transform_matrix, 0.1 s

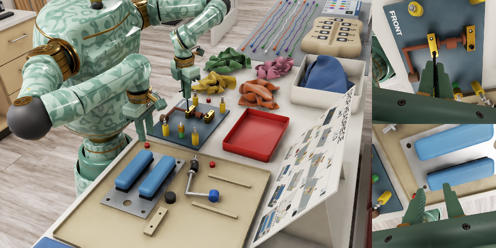R 382 -215 131, 1 1 -100, -6 -100 -1, 30. L 379 63 111, -1 1 -100, 89 -46 -1, 4. Base. Camera 881 -894 737, -39 72 -57, 90 44 -6
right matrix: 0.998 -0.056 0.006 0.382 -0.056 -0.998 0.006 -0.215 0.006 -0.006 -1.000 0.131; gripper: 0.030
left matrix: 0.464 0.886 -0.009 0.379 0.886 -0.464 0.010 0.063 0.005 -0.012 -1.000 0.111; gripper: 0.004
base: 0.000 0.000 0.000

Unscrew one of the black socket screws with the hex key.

right matrix: 0.998 -0.056 0.006 0.382 -0.056 -0.998 0.005 -0.215 0.006 -0.005 -1.000 0.131
left matrix: -0.006 1.000 -0.010 0.380 1.000 0.006 0.013 0.063 0.013 -0.010 -1.000 0.110; gripper: 0.000
